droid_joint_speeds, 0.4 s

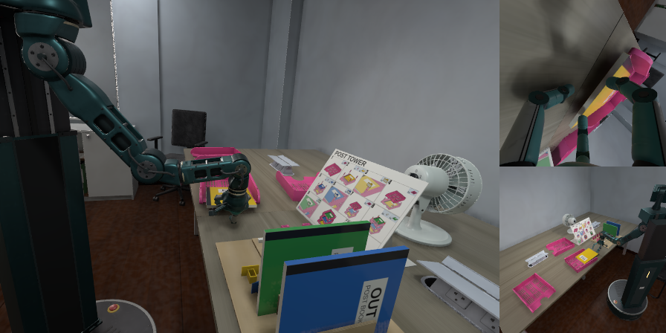R joints -37 32 66 6 -98 -89, 388 380 782, -44 58 -69, -42 55 72, 67, tips 0 -24 156, 43 25 154, -45 26 154. Torso joints 624. Base. Camera 818 -398 1211, -41 87 -27, 89 44 7

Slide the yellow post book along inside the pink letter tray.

[0.00, 0.06, -0.09, -0.04, 0.02, 0.02, 0.53, 0.000, 0.000, 0.000, 0.000, 0.000, 0.000, 0.000, 0.000, 0.000, 0.000, 0.000, 0.000, 0.000]
